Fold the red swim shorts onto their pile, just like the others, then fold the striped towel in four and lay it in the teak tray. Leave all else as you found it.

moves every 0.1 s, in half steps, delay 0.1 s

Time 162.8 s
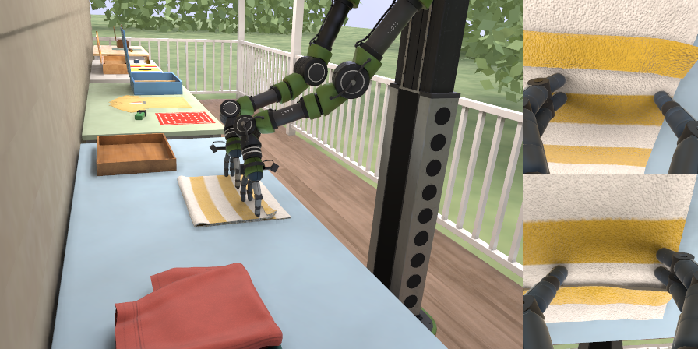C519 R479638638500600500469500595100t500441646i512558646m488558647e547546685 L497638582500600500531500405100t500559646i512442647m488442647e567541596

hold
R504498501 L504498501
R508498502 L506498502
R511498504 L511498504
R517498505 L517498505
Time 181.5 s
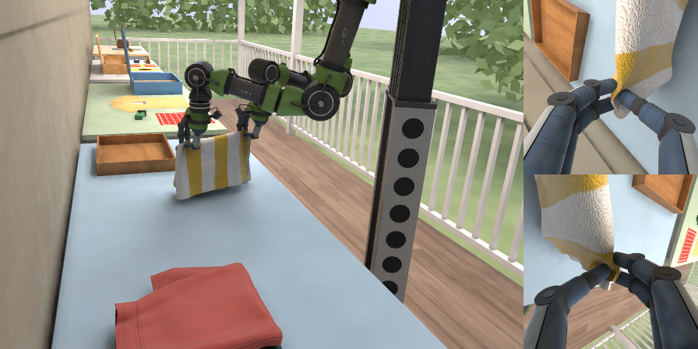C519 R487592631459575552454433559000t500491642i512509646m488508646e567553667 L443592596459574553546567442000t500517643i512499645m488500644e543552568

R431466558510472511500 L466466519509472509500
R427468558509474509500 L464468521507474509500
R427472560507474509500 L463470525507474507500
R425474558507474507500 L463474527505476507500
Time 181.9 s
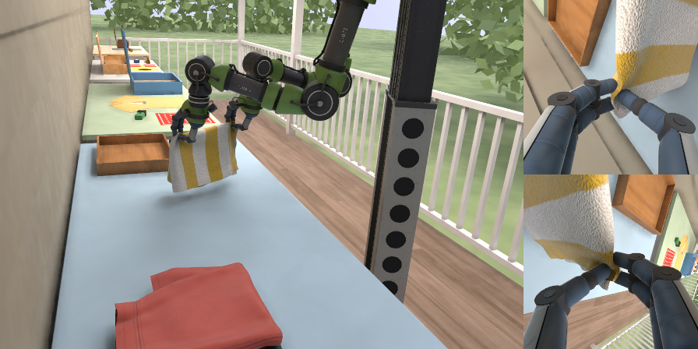C519 R474586640446569549449428547000t500491642i512509646m488508646e565553668 L436586598446569549551573454000t500517643i512499645m488500644e541552568

R425478560505476507500 L463478529505476507500
R425480560505476505500 L464480531503476506500
R425482560505476505500 L462482533503476506500
R426486562503476504500 L460484536503476504500
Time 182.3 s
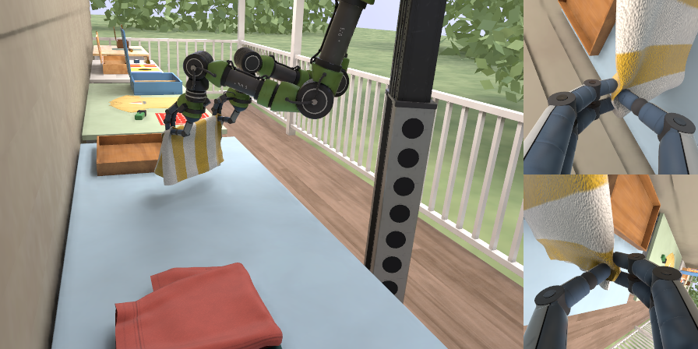C519 R462583649438566543446425538000t500491642i512509646m488508646e562553669 L430583603438566543554575463000t500517643i512499645m488500644e538551570

R426490562503476504500 L463490537502478502500
R426492564500478502500 L463492541500478502500
R426494564500478502500 L463494543500478502500
R426494566500478500500 L464494547500478502500
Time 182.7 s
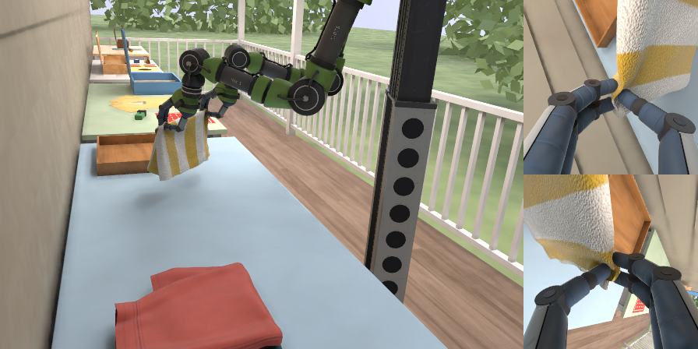C519 R449582659432565535443424530000t500491642i512508646m488507645e557552669 L423582609432565535557576470000t500517643i512499645m488500644e533549574

R426496566500478500500 L464496549500478500500
R428496568500480500500 L464494551500480500500
R428496568500480502500 L464496551500480500500
R430494568500482502500 L465496553500482500500
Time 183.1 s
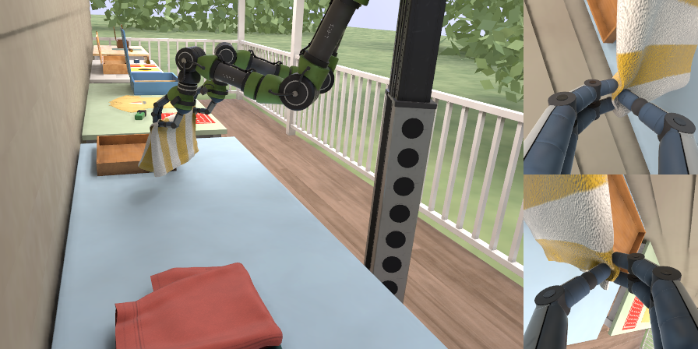C519 R439581668429565528440424524000t500491642i512508646m488507645e551550671 L418581615429565528560576476000t500517643i512499645m488500644e528547577

R432496565502482502500 L467496553500482500500
R436496563502482500500 L466496551500482500500
R441496558500484500500 L470496548500484502500
R445496556500486500500 L472496546500486502500
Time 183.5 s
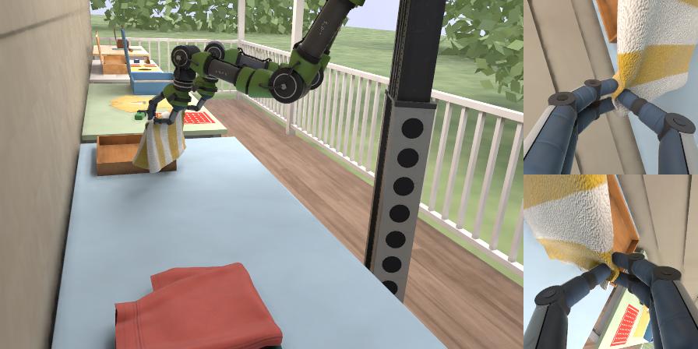C519 R427581678426564521438423518000t500491642i512508646m488507645e543548673 L412581624427565521562576482000t500517643i512499645m488500644e521543582

R450496551500488500500 L476498544500488500500
R456496548500488500500 L477498541500488500500
R461496541500490500500 L481498537500490500500
R465498539500490502500 L482496533500492500500
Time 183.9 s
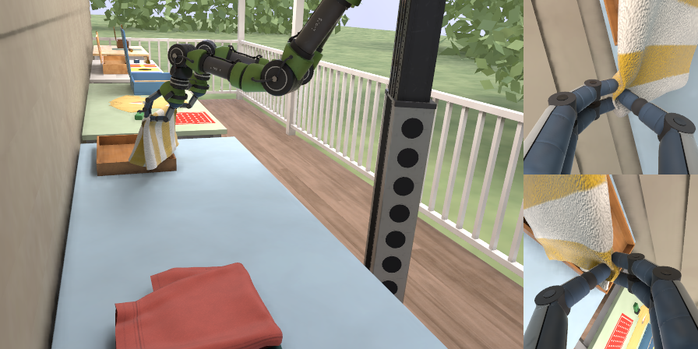C519 R418581686425565515437424514000t500491642i512508646m488507645e535544677 L407581631425565515563576487000t500517643i512500645m488500644e516539588

R470498534502492502500 L484498528500492500500
R474498530502492500500 L487498524
R479496523500494500500 L489498522500494500500
R483496520500494500500 L492498515
